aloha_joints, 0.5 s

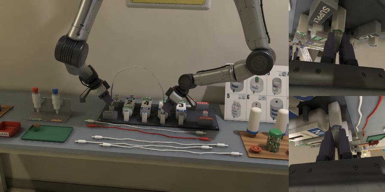R joints -10 26 -64 97 15 -37 -22, 128 -15 86, 9 54 -84, -99 17 0, 12. L joints -34 16 5 95 57 -55 -87, 177 280 84, 24 -50 -83, 89 45 -1, 13. Torso joints 634. Base. Camera -1172 -33 678, 92 9 -38, 11 -99 2
[-0.600, 0.279, 0.080, 1.663, 0.988, -0.954, -1.527, 0.14, -0.171, 0.461, -1.123, 1.691, 0.259, -0.649, -0.376, 0.13, 0.634, 0.000, 0.000, 0.000]

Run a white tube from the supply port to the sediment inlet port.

[-0.579, 0.272, 0.067, 1.615, 0.953, -0.930, -1.531, 0.00, -0.172, 0.437, -1.119, 1.638, 0.231, -0.651, -0.374, 0.00, 0.633, 0.000, 0.000, 0.000]
